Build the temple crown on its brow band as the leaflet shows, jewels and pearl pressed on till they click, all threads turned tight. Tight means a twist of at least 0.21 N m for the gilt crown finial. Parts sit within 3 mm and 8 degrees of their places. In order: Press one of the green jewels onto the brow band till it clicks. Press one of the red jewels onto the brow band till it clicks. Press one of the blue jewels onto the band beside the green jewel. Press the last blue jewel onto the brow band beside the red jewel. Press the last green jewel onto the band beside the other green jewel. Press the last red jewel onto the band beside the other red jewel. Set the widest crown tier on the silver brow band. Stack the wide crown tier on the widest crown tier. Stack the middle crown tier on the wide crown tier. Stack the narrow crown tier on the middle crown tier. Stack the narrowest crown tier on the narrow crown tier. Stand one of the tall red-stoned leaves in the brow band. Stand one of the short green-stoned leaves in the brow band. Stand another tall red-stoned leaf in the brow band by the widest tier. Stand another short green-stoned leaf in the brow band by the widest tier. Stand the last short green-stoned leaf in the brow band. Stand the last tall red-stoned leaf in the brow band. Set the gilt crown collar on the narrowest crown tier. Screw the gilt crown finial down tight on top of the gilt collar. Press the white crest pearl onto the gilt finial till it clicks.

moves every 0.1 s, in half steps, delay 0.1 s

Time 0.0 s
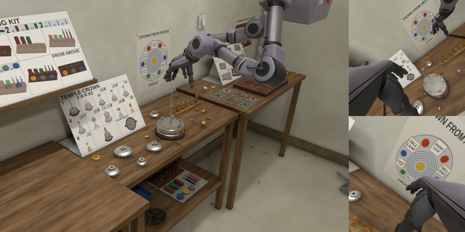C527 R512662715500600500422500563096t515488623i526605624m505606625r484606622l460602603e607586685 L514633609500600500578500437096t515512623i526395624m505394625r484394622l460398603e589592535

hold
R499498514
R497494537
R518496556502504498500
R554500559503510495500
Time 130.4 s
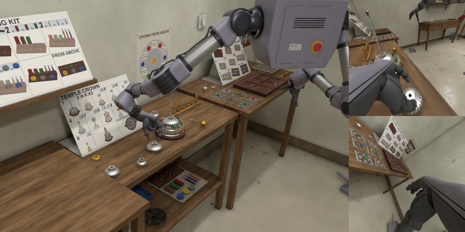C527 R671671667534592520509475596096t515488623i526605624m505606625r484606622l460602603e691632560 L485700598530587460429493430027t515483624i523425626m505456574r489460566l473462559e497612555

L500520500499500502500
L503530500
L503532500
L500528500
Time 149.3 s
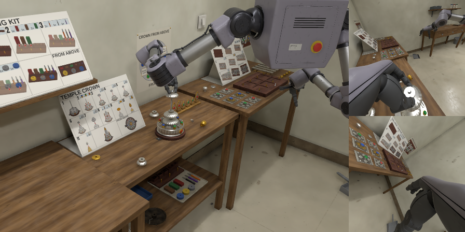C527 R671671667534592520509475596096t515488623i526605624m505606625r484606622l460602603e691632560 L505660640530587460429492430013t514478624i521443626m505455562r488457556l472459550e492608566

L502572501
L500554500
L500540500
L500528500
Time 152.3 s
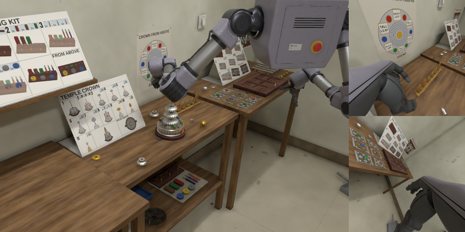C527 R671671667534592520509475596096t515488623i526605624m505606625r484606622l460602603e691632560 L497668670547587518548492413028t515483624i523424625m505456574r489460566l473462560e507623560

L478540531502436501500
L476546530502436501500
L473552524499436502500
L473556522499434502500
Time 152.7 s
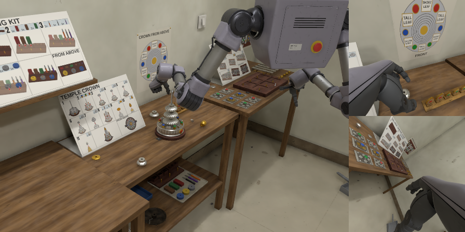C527 R671671667534592520509475596096t515488623i526605624m505606625r484606622l460602603e691632560 L492676677534586537582492443027t515483624i523424625m505456574r489460566l473462560e524635567

L473558519499436502500
L476560516500436503500
L478558513500436503500
L481560510502436501500
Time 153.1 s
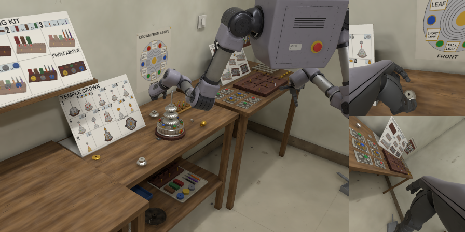C527 R671671667534592520509475596096t515488623i526605624m505606625r484606622l460602603e691632560 L485688681515587548598492485027t515483624i523424625m505456574r489460566l473462560e538641580

L483560507500448500500
L489554504499464502500
L494534500499480502500
L500512500
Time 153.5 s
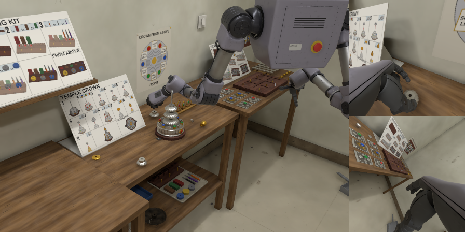C527 R671671667534592520509475596096t515488623i526605624m505606625r484606622l460602603e691632560 L481700683496587550597492522027t515483624i523424625m505456574r489460566l473462560e543640593

hold
hold
L500514500
L497528500
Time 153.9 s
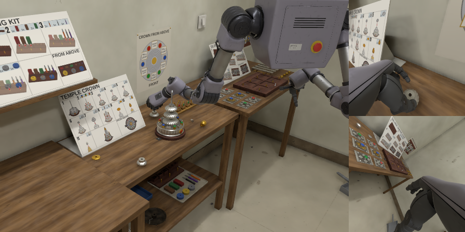C527 R671671667534592520509475596096t515488623i526605624m505606625r484606622l460602603e691632560 L481701683494587550597492525027t515483624i523424625m505456574r489460566l473462560e544640594

L497532500500498500500
L498530499
L500524500
L500520500
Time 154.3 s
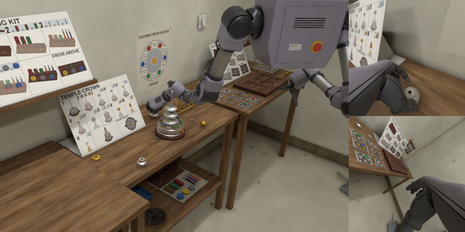C527 R671671667534592520509475596096t515488623i526605624m505606625r484606622l460602603e691632560 L480707683494587550596492525027t515483624i523424625m505456574r489460566l473462560e543639597

L500514500
L500510500
L500506500
hold
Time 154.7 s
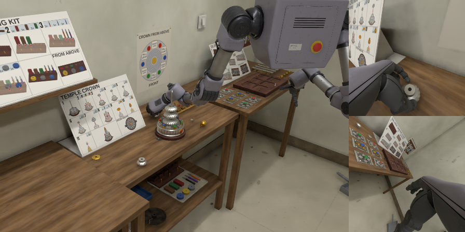C527 R671671667534592520509475596096t515488623i526605624m505606625r484606622l460602603e691632560 L480711683494587549596492525027t515483624i523424625m505456574r489460566l473462560e543639599

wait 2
Lt500497500i500503500
Lt500495500i500504500
Li500505500
Lt500496500i500504500
Lt500496500i500504500
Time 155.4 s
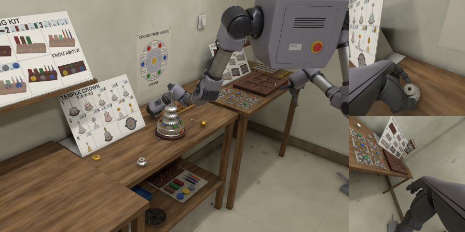C527 R671671667534592520509475596096t515488623i526605624m505606625r484606622l460602603e691632560 L480711683494587550596492525022t515479624i523428625m505456574r489460566l473462560e543639599

Lt500496500i500504500
Lt500496500i500504500
Lt500496500i500505500
Lt500501500i500505500
Li499506500
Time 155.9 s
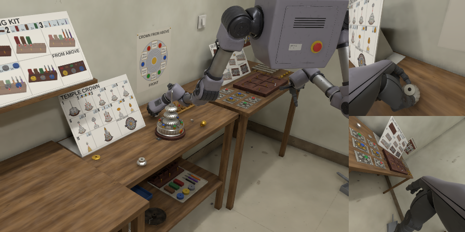C527 R671671667534592520509475596096t515488623i526605624m505606625r484606622l460602603e691632560 L480711683494587550596492525016t515475625i522432626m505456574r489460566l473462560e543639599

Li499507500
Li499507500
Li499508499
Li499509499
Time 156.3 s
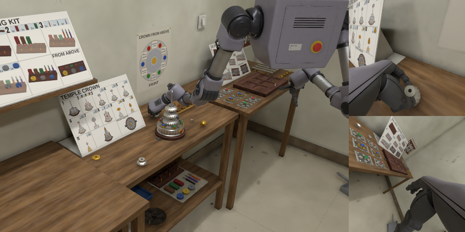C527 R671671667534592520509475596096t515488623i526605624m505606625r484606622l460602603e691632560 L480711683494587550596492525016t515478625i522437627m505456574r489460566l473462560e543639599

Li499510499
Lt501496499i500505498
Lt501487498i499512495m500500499r500500499l500500499
Lt502477494i498518491m500500497r500500497l500500497
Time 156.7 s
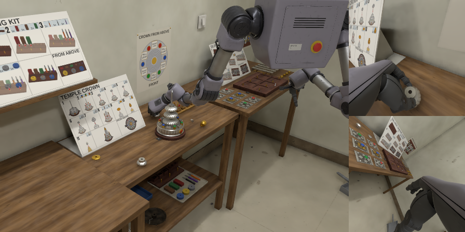C527 R671671667534592520509475596096t515488623i526605624m505606625r484606622l460602603e691632560 L480711683494587550596492525016t514480625i521441627m505456574r489460566l473462560e543639599

Lt503472492i498525488
Li498523489m500500497r500500497
L501490496t505474493m500500497r500500497l500500498
L501468493500500500500m500500497l500500498
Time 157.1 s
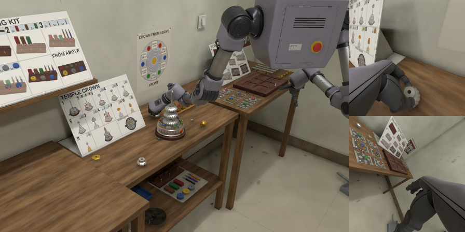C527 R671671667534592520509475596096t515488623i526605624m505606625r484606622l460602603e691632560 L480710683494587550596492525013t512477624i521442626m505456571r489460562l473462557e543639599

L502436483t506478494i498520491m500500497r500500497l500500498
L506410466502502501500t506485497i499514495m500500497r500499497l500500498
L512398450501504498500t506483496i499516494m500500497l500499498
L517392444500506497500t505480495i499518492m500500497r500499497l500499498
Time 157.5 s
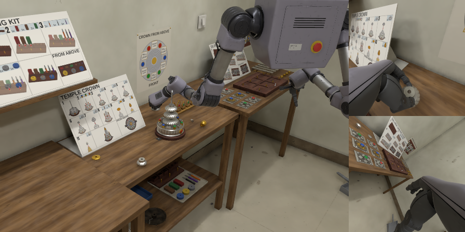C527 R671671667534592520509475596096t515488623i526605624m505606625r484606622l460602603e691632560 L481696678494586550597493525013t514477624i521441626m505456567r488459559l473462554e544641589

L517388438498506496500t503478494i498521491m500500497r500499498l500499498
L517392432498508496500t503476493i498523489m500499498l500499498
L521400428500512497500t504475493i498524489m500499498r500499499
L530404426500514500500t506475493r500499499l500499499
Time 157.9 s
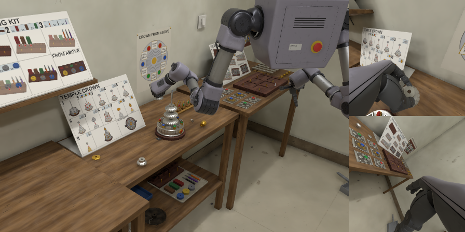C527 R671671667534592520509475596096t515488623i526605624m505606625r484606622l460602603e691632560 L485673664498586550598490520013t512477624i521442626m505456563r488458556l472461552e540641571

L538406427502516501500
L538408429503516503500
L541414432502516504500
L544430438500516506500
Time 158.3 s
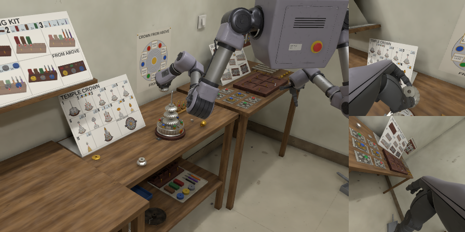C527 R671671667534592520509476596096t515488623i526605624m505606625r484606622l460602603e691632560 L493653649502586551599492509013t513477624i521442626m505455562r488457556l472460551e532635551

L549454447500514503500
L546482453497512497500
L536498465
L517502483497504497500
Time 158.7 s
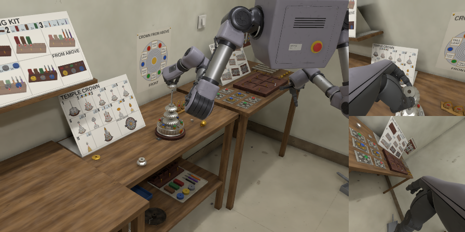C527 R671671667534592520509475596096t515488623i526605624m505606625r484606622l460602603e691632560 L503646638506586550600493500013t513477624i521442626m505455562r488457556l472460551e529628536

hold
hold
hold
L496506502501500498500
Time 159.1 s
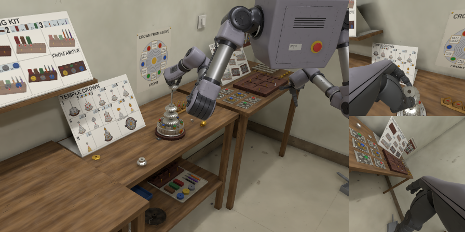C527 R671671667534592520509475596096t515488623i526605624m505606625r484606622l460602603e691632560 L504646637507587549600492499013t513477624i521442626m505455562r488457556l472460551e531628534

L493512505
L490514505
L493512505
L496512502
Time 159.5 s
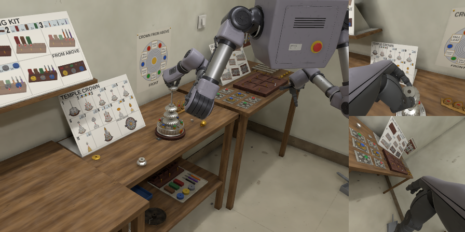C527 R671671667534592520509475596096t515488623i526605624m505606625r484606622l460602603e691632560 L503648638508587550600492499013t513477624i521442626m505455562r488457556l472460551e529627534

L500512500
L501512498
L500510500t507474492
hold
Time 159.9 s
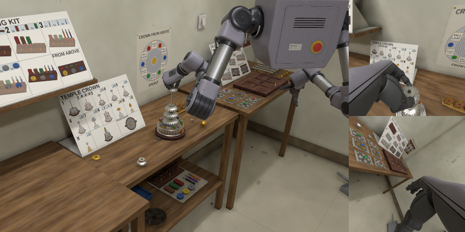C527 R671671667534592520509475596096t515488623i526605624m505606625r484606622l460602603e691632560 L503651638508587550600492499013t513477624i521442626m505455562r488457556l472460551e530627534

hold
hold
hold
hold
L500518500
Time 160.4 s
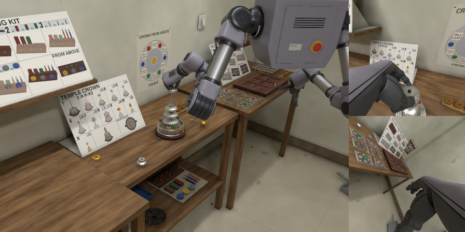C527 R671671667534592520509475596096t515488623i526605624m505606625r484606622l460602603e691632560 L503651638508586550600492499013t515476624i521441626m505455562r488457556l472460551e531627534

L500538500
L500556500
L500562500
L500556500
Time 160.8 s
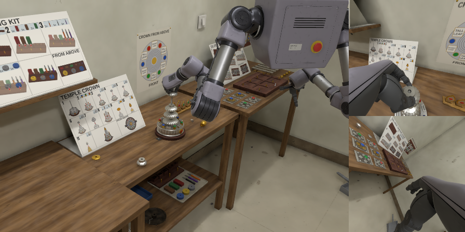C527 R671671667534592520509475596096t515488623i526605624m505606625r484606622l460602603e691632560 L503658638508587549600492499013t515477624i521441626m505455562r488457556l472460551e536629533

L500542500t505475493
L500528500
L500520500
hold
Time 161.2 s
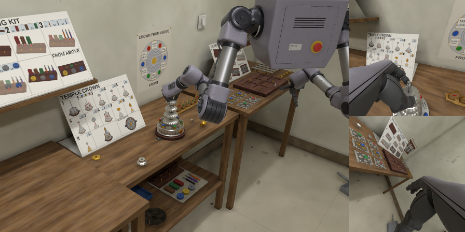C527 R671671667534592520509475596096t515488623i526605624m505606625r484606622l460602603e691632560 L503668638508587550600492499013t515477624i521441626m505455562r488457556l472460551e542631533

hold
L500502500
hold
Lt503481495i498518492
Lt501493499i499506498
L500500500t500501500i500499500
L500498500
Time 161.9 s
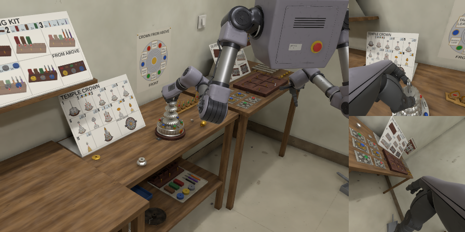C527 R671671667534592520509475596096t515488623i526605624m505606625r484606622l460602603e691632560 L503669638508586550600492499014t514477624i521441626m505455562r488457556l472460551e542631533

L500492497t500501500i500499500
L496478483
L495468466497504500500t501503500i500498500
L499476459480518498500t501505499i501492499m500501503r500501503l500501502
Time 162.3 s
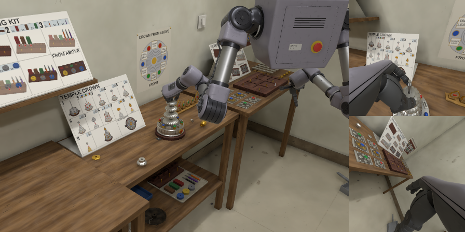C527 R671671667534592520509475596096t515488623i526605624m505606625r484606622l460602603e691632560 L503667637508586550600492499017t514479625i522439626m505455562r488457556l472460551e540630532

L506490463463532500500t500507500i501487500m500501506r500501505l501502505
L509500468456542499500t500507500i501487500r500501506l501502506
L512508471454546495500t500503500i501492500m500500506r500501506l500501505
L507510474454548495500t501500500m500500506r500501505l500500504
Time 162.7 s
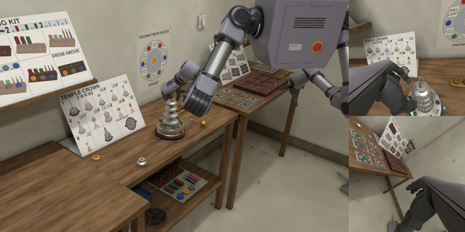C527 R671671667534592520509475596096t515488623i526605624m505606625r484606622l460602603e691632560 L504664628516595528598489481028t515486624i523428626m505456568r488458560l473462555e524619527

L502514480457548494500t500498500r500501504
L495520482460550491500t500497500m500500503
L488524484462552488500t500497500
L482528484468554485500
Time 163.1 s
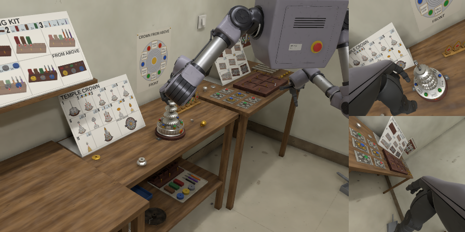C527 R671671667534592520509475596096t515488623i526605624m505606625r484606622l460602603e691632560 L505668621523597491585475454030t515485624i523424626m505456573r489460566l473462559e508610531

L482532487472556483500
L483536483479556482500
L486540480484558478500
L481542473487558478500
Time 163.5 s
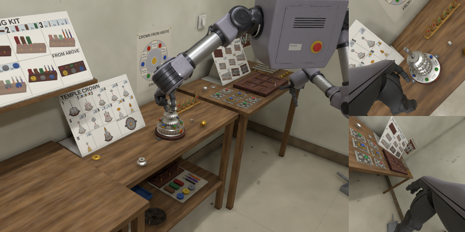C527 R671671667534592520509475596096t515488623i526605624m505606625r484606622l460602603e691632560 L501674617524589461557455432028t515483624i523424626m505456574r489460566l473462559e498603537

L480544474491558476500
L481548470493558475500
L478548465495558472500
L474544456497558470500
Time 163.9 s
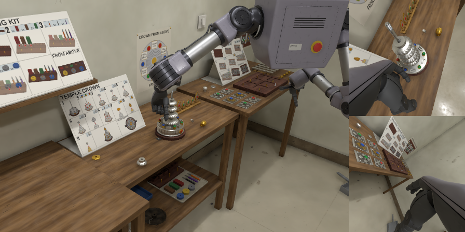C527 R671671667534592520509475596096t515488623i526605624m505606625r484606622l460602603e691632560 L497683610518581445516442420028t515483624i523424626m505456574r489460566l473462559e496602540

L470540450497558470500
L467534444498556469500
L465530440501554469500
L462528435505556467500
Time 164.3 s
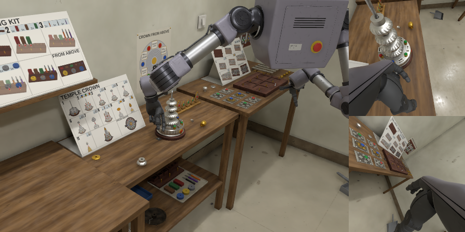C527 R671671667534592520509475596096t515488623i526605624m505606625r484606622l460602603e691632560 L491692600511577437470442424028t515483624i523424626m505456574r489460566l473462559e496604543

L461526432509554465500
L463524427513554464500
L461520423516552463500
L462514422516552466500
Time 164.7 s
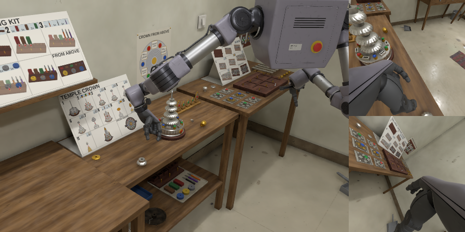C527 R671671667534592520509475596096t515488623i526605624m505606625r484606622l460602603e691632560 L482697585506579438430459441028t515483624i523424626m505456574r489460566l473462559e496606546

L463512420518550468500
L470514428518544470500
L476516439517536475500
L488510465509522487500
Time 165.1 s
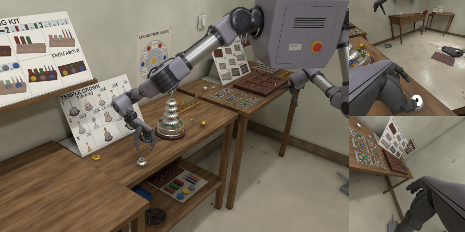C527 R671671667534592520509475596096t515488623i526605624m505606625r484606622l460602603e691632560 L475701569506585447407485466028t515483624i523424626m505456574r489460566l473462559e497609549

L495504488
L497500500500502500500
L499500502
hold
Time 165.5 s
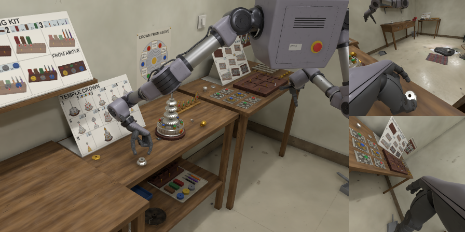C527 R671671667534592520509475596096t515488623i526605624m505606625r484606622l460602603e691632560 L473702565506587451404492475028t515483624i523424626m505456574r489460566l473462559e497610551

L502502501
L500514500
L500526500
L502532501
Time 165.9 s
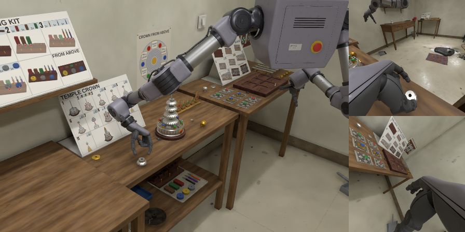C527 R671671667534592520509475596096t515488623i526605624m505606625r484606622l460602603e691632560 L473703565506587451404492475028t515483624i523424626m505456574r489460566l473462559e498612552

L500530503499502502500
L499526502
L500520500
L500516500
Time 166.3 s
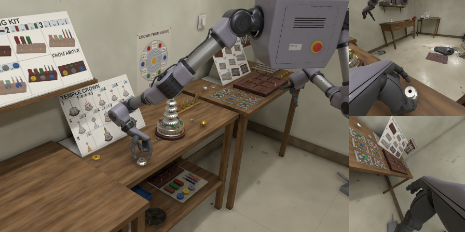C527 R671671667534592520509475596096t515488623i526605624m505606625r484606622l460602603e691632560 L473709565506587450403492475028t515483624i523424626m505456574r489460566l473462559e501618558

L500510500
L500506500500500500500
hold
L500500500
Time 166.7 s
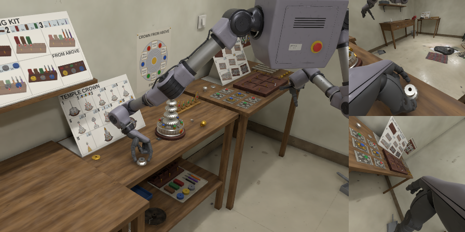C527 R671671667534592520509475596096t515488623i526605624m505606625r484606622l460602603e691632560 L473712565506587450403492475028t515483624i523424626m505456574r489460566l473462559e503619562

hold
Lt500499500i500502500
Lt500495500i500505500
Li500505500
